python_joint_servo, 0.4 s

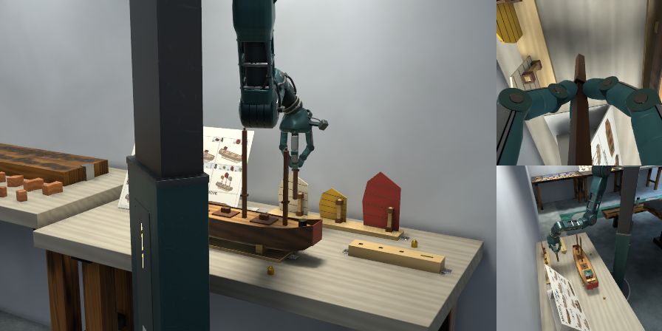R joints -56 14 91 -34 -83 -123, 362 308 945, 1 0 -100, -100 6 -1, 7, tips 0 -11 152, 12 7 153, -10 6 153. Torso joints 833. Base. Camera -515 -1277 1377, 41 88 -24, 91 -42 0
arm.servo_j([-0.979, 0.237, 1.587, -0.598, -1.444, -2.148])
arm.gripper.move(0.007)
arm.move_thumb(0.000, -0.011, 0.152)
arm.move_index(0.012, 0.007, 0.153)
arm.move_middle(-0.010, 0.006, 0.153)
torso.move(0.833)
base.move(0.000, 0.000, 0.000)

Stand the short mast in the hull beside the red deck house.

arm.servo_j([-1.219, 0.119, 1.812, -0.557, -1.493, -2.261])
arm.gripper.move(0.000)
arm.move_thumb(0.000, -0.001, 0.147)
arm.move_index(-0.005, -0.001, 0.143)
arm.move_middle(0.007, -0.001, 0.143)
